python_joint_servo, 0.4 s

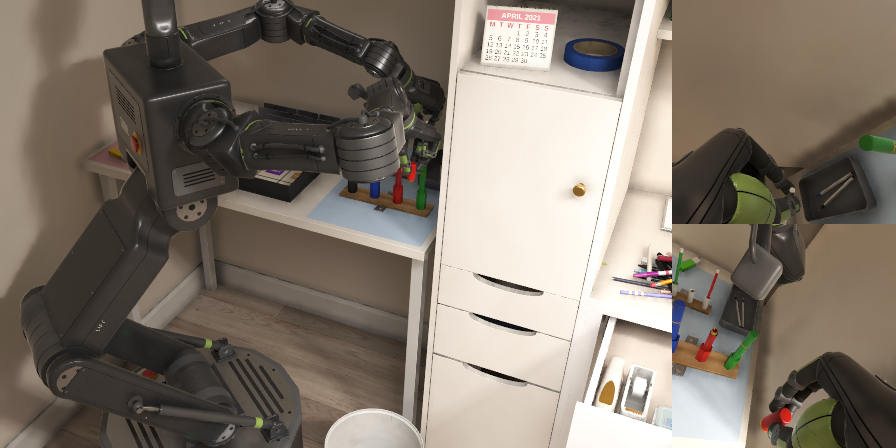R joints 124 64 -122 124 -107 56 -128, 453 -233 200, -1 0 -100, 97 24 0, 6, tips 15 36 124, 23 57 125, 7 58 125, -10 43 56, -22 42 51. L joints 99 1 -101 72 59 -66 35, 608 -65 191, 28 36 -89, -79 61 0, 0, tips 15 -39 125, 16 -54 126, 7 -44 66, -10 -41 59, -22 -41 53. Torso joints 351. Base. Camera -402 -1419 1006, 41 73 -55, 87 -49 0
right.servo_j([2.168, 1.123, -2.134, 2.172, -1.872, 0.970, -2.232])
right.gripper.move(0.006)
right.move_thumb(0.015, 0.036, 0.124)
right.move_index(0.023, 0.057, 0.125)
right.move_middle(0.007, 0.058, 0.125)
right.move_ring(-0.010, 0.043, 0.056)
right.move_little(-0.022, 0.042, 0.051)
left.servo_j([1.733, 0.019, -1.768, 1.250, 1.028, -1.143, 0.609])
left.gripper.move(0.000)
left.move_thumb(0.015, -0.039, 0.125)
left.move_index(0.016, -0.054, 0.126)
left.move_middle(0.007, -0.044, 0.066)
left.move_ring(-0.010, -0.041, 0.059)
left.move_little(-0.022, -0.041, 0.053)
torso.move(0.351)
base.move(0.000, 0.000, 0.000)

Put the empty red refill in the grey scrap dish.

right.servo_j([2.168, 1.123, -2.135, 2.174, -1.873, 0.970, -2.230])
right.gripper.move(0.000)
right.move_thumb(0.016, 0.051, 0.119)
right.move_index(0.022, 0.050, 0.122)
right.move_middle(0.006, 0.050, 0.122)
right.move_ring(-0.011, 0.043, 0.056)
right.move_little(-0.021, 0.041, 0.051)
left.servo_j([1.479, -0.064, -1.693, 0.946, 0.783, -1.030, 0.457])
left.move_thumb(0.016, -0.047, 0.122)
left.move_index(0.017, -0.046, 0.123)
left.move_middle(0.007, -0.044, 0.065)
left.move_little(-0.021, -0.041, 0.053)
